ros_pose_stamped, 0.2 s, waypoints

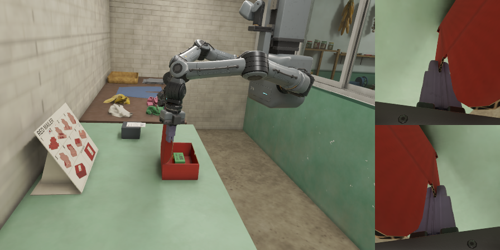R 591 -43 212, 7 -1 -100, 85 -53 6, 2. L 639 247 213, 7 -1 -100, -97 -23 -6, 2. Base. Camera 896 1274 643, -29 -90 -32, -96 28 7
right_pose: {position: {x: 0.5910, y: -0.0432, z: 0.2118}, orientation: {x: 0.874, y: 0.485, z: 0.026, w: 0.022}}
right_gripper: {position: 0.0019}
left_pose: {position: {x: 0.6387, y: 0.2471, z: 0.2131}, orientation: {x: -0.784, y: 0.620, z: -0.028, w: 0.018}}
left_gripper: {position: 0.0019}
base: {forward: 0.0000, left: 0.0000, turn_left: 0.000}

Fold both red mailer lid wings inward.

right_pose: {position: {x: 0.5608, y: -0.0205, z: 0.2046}, orientation: {x: 0.984, y: 0.154, z: 0.090, w: 0.028}}
right_gripper: {position: 0.0001}
left_pose: {position: {x: 0.6021, y: 0.2363, z: 0.2059}, orientation: {x: -0.944, y: 0.315, z: -0.095, w: 0.012}}
left_gripper: {position: 0.0003}
base: {forward: 0.0003, left: -0.0001, turn_left: 0.000}
